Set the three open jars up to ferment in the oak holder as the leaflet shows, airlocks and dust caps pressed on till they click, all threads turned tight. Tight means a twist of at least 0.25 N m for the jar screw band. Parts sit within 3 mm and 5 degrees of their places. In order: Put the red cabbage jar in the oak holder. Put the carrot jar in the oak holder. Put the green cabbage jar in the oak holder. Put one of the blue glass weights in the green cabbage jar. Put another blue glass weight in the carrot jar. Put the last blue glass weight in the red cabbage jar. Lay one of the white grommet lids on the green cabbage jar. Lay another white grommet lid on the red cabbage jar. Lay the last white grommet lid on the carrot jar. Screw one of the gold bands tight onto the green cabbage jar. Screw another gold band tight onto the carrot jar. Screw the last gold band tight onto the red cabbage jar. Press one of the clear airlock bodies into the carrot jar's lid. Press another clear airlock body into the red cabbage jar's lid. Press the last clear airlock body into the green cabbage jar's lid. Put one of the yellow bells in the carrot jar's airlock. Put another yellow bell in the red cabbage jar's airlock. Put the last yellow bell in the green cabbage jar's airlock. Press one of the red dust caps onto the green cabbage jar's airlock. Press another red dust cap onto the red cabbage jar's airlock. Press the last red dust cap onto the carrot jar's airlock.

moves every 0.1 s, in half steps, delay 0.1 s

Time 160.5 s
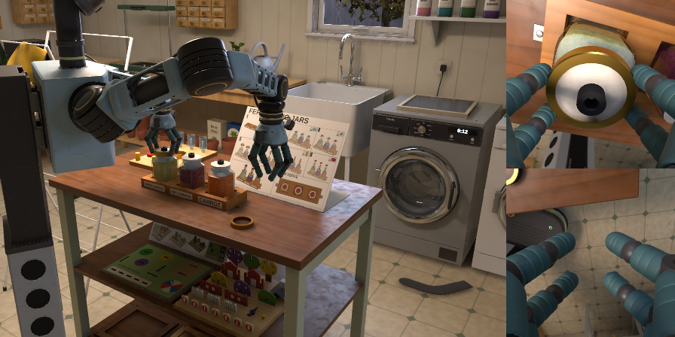C520 R513615552500600500576500436022t519481631i519519631m481519631r481481631e480539486 L423638670499600499591500458058t519537631i519463631m481464631r481536631e348569680

L500500497499624499500
L500500497499622499500
L501500496501622499500
L500500494501622499500
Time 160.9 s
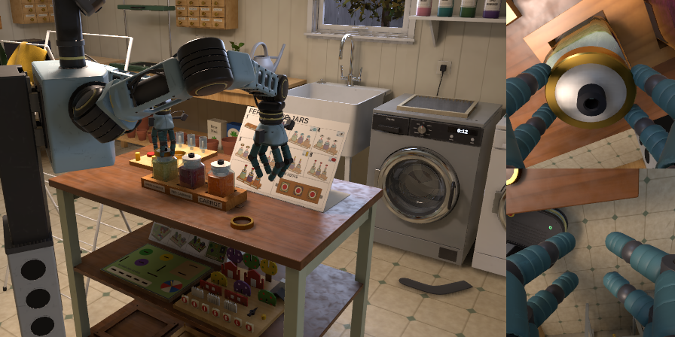C520 R513615552500600500576500436022t519481631i519519631m481519631r481481631e480539486 L423639671499600499538500407058t519537631i519463631m481464631r481536631e348569680

L500500494499624499500
L500500494499624499500
L500500494500624500500
L500500494500624500500
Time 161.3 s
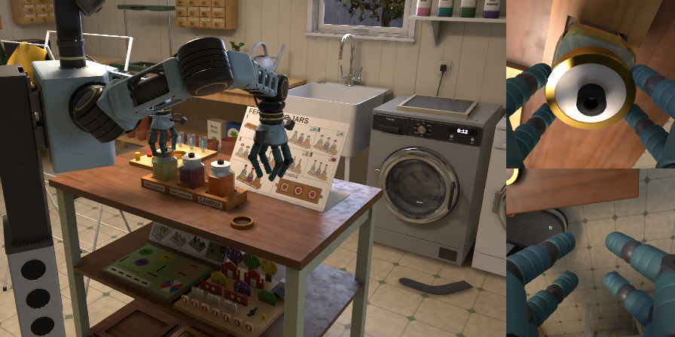C520 R513615552500600500576500436022t519481631i519519631m481519631r481481631e480539486 L423639671500600500464500407058t518537631i519463631m481464631r481536631e348570680

L500500494499620501500
L500500494499602501500
L500500494500580500500
L499500496500550500500
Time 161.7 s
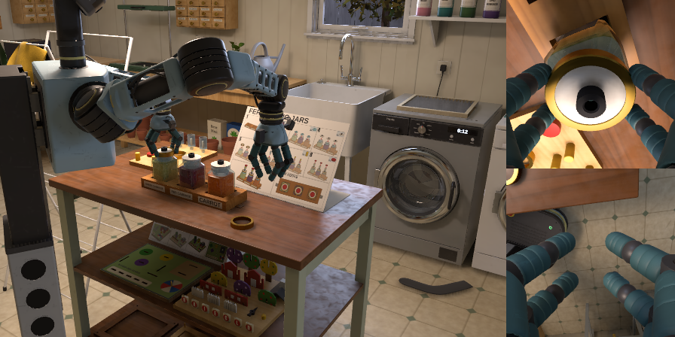C520 R513615552500600500576500436022t519481631i519519631m481519631r481481631e480539486 L423639671499600500413500450056t519535631i519463631m481464631r481537631e348570680

L499498496
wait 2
L497500494t499496500i500511499m500511499r500489499
Lt500499500i500504500m500504500r500496500
Lt500501500i500499500m500499500r500501500
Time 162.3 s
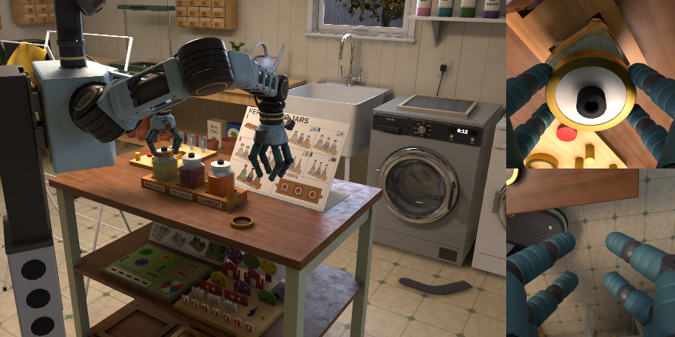C520 R513615552500600500576500436022t519481631i519519631m481519631r481481631e480539486 L423639671499600500407500462055t520536631i519464631m481463631r481537631e348570680

L499494496t500503500i500497500m500497500r500503500
L499482496t500505500i500495500m500496500r500505500
L500464497t500503500i500498500m500499500r500502500
L504440493500500500500t500508500i500492500m500494500r500507500
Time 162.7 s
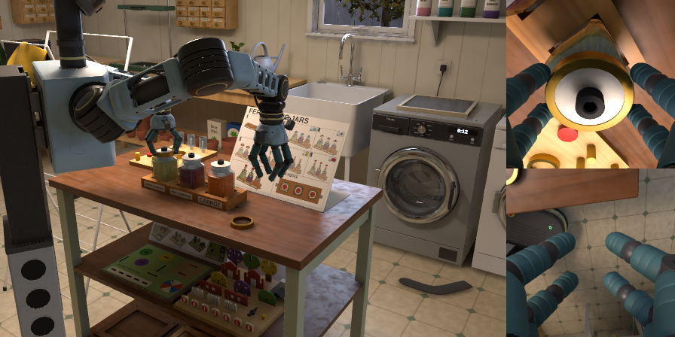C520 R513615551500600500576500436022t519481631i519519631m481519631r481481631e480539486 L423638670499600500407499464061t520538631i519461631m481459631r481540631e348570680

L511424486500496500500t499508500i500492500m500493500r500507500
L531422463500488500500
L551432441500478500500
L573452420500468500500
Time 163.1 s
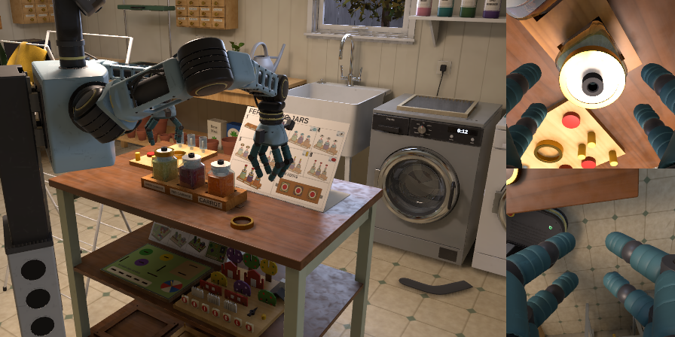C520 R513615551500600500576500436022t519481631i519519631m481519631r481481631e480539486 L425626668500600500408500462077t519547631i519454631m481453631r481547631e350568680

L583472407500460500500
Re500500500 L588490402500454500500e630492504
L590500400500448500500
L588510399499444499500
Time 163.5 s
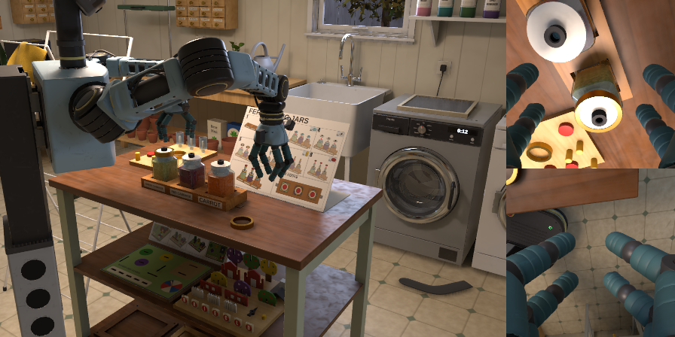C520 R514615551500600500576500436022t519481631i519519631m481519631r481481631e480539486 L439620653499600501418499442079t519548631i519452631m481452631r481548631e369567683

L588516399499442499500
L588522399500440497500
L588526402500440497500
L588530402500440497500
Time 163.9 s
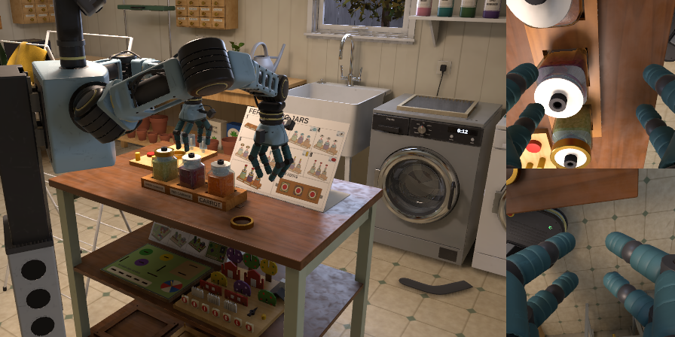C520 R514615551500600500576500436022t519481631i519519631m481519631r481481631e479538486 L455623635498600500443499418079t519548631i519452631m481452631r481548631e393568678

L587532403500440497500
L587536403500440497500e597516424
L586540405499442496500e591516416
L584546406499446496500
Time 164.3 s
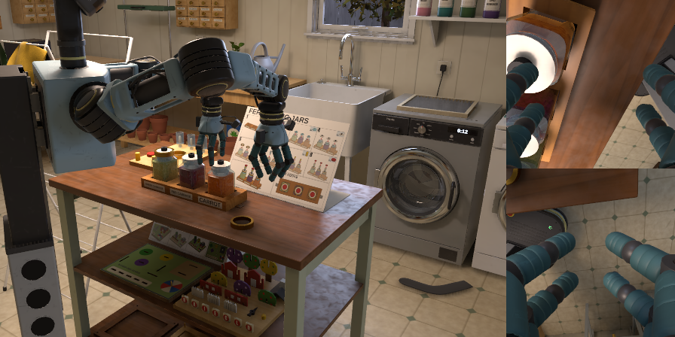C520 R514615551500600500576500436022t519481631i519519631m481519631r481481631e479538486 L471628618498600500477500403079t519548631i519452631m481452631r481548631e413570666

L581554409501450496500
L577566416501454496500
L571574421501460496500
L556582437499470496500
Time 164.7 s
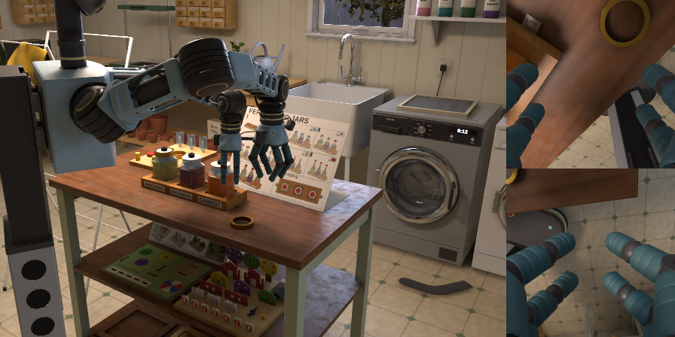C520 R514615551500600500576500436022t519481631i519519631m481519631r481481631e479539486 L486637602498600500509500400079t519548631i519452631m481452631r481548631e427575648

L540582455499482496500
L523568475
L510550490
L503528500
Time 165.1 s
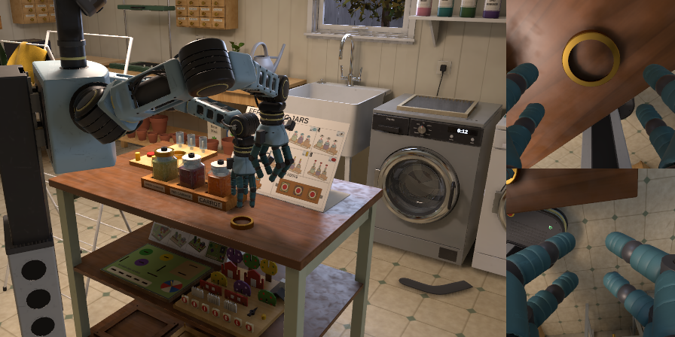C520 R514615551500600500576500436022t519481631i519519631m481519631r481481631e479538486 L495651592498600499523500403079t519548631i519452631m481452631r481548631e433582633

hold
L497502503500500497500
hold
hold
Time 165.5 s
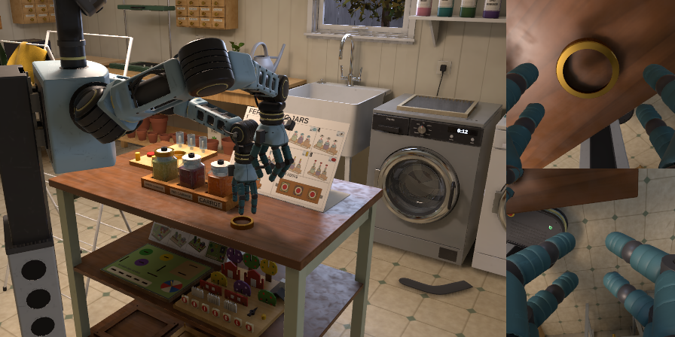C520 R514615551500600500576500436022t519481631i519519631m481519631r481481631e479539486 L496655592499600499523500403079t519548631i519452631m481452631r481548631e432583632

L496514501
L493530501
L490554501501500499500
L490566501t500494500i500505500m500505500r500494500
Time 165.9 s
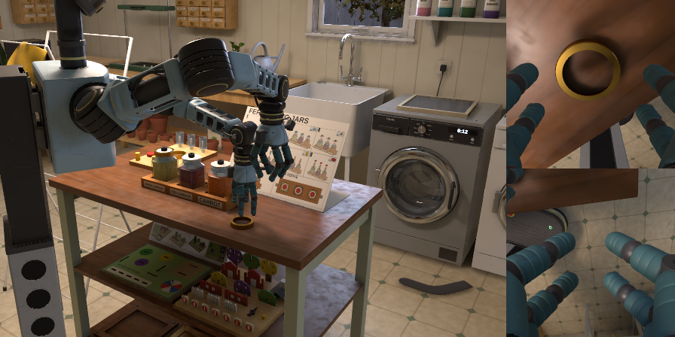C520 R514615551500600500576500436022t519481631i519519631m481519631r481481631e479539486 L495657592499600499523500403079t519548631i519452631m481452631r481548631e432584632

L492562500
L494546500t500494500m500505500
L496524501t500494500i500505500m500505500r500495500
Lt500494500i500505500m500505500r500495500
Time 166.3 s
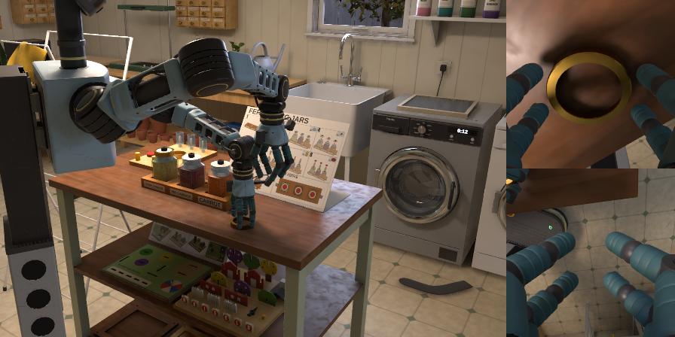C520 R514615551500600500576500436022t519481631i519519631m481519631r481481631e479539486 L495668592500600500523500403069t519542631i519456631m481456631r481543631e431589629

Lt500495500i500505500m500505500r500495500
L499498501t500495500i500505500m500505500r500495500
Lt500500501i500505500m500501500r500495500
Li500500499r500495500
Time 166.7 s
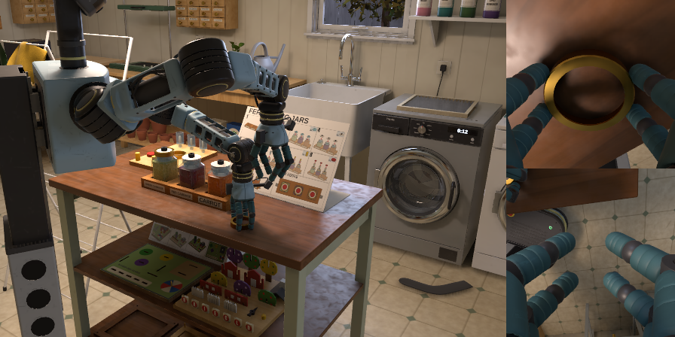C520 R514615551500600500576500436022t519481631i519519631m481519631r481481631e479539486 L494669592500600500523500403059t519536631i519461631m481460631r481538631e431590629

L497496500t500497500i500503500m500504500r500497500
L497484500t500493499i500508499m500509499r500492499
L496468501500496500500t500490498i500514498m500515498r500487498
L496444504500476500500i500515498m500515498r500485498
